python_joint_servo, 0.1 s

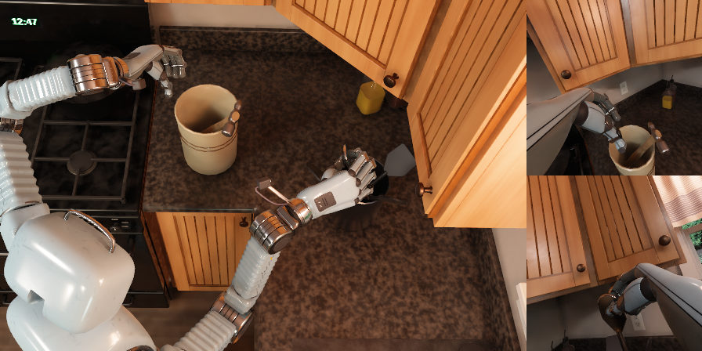R joints 50 -3 8 116 -19 -66 55, 655 -129 416, 77 48 -42, 64 -61 47, 0, tips 15 78 126, 23 95 127, 6 95 126, -11 92 122, -28 95 106. L joints 72 91 -25 114 -103 88 -100, 511 288 433, 19 -37 -91, -89 -46 0, 45, tips 16 -58 127, 25 -120 127, 6 -120 128, -11 -120 122, -28 -124 106. Torso joints 456. Camera 38 -426 1413, 39 34 -86, 70 -71 4
right.servo_j([0.867, -0.057, 0.141, 2.019, -0.324, -1.150, 0.953])
right.gripper.move(0.000)
right.move_thumb(0.015, 0.078, 0.126)
right.move_index(0.023, 0.095, 0.127)
right.move_middle(0.006, 0.095, 0.126)
right.move_ring(-0.011, 0.092, 0.122)
right.move_little(-0.028, 0.095, 0.106)
left.servo_j([1.264, 1.587, -0.432, 1.992, -1.796, 1.532, -1.748])
left.gripper.move(0.045)
left.move_thumb(0.016, -0.058, 0.127)
left.move_index(0.025, -0.120, 0.127)
left.move_middle(0.006, -0.120, 0.128)
left.move_ring(-0.011, -0.120, 0.122)
left.move_little(-0.028, -0.124, 0.106)
torso.move(0.456)

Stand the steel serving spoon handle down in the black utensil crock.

right.servo_j([0.875, 0.006, 0.102, 1.925, -0.332, -1.181, 1.133])
right.move_thumb(0.015, 0.093, 0.120)
right.move_index(0.022, 0.083, 0.122)
right.move_middle(0.006, 0.090, 0.124)
right.move_ring(-0.011, 0.089, 0.120)
left.servo_j([1.264, 1.586, -0.433, 1.992, -1.796, 1.533, -1.748])
left.move_thumb(0.017, -0.058, 0.128)
left.move_little(-0.027, -0.124, 0.106)
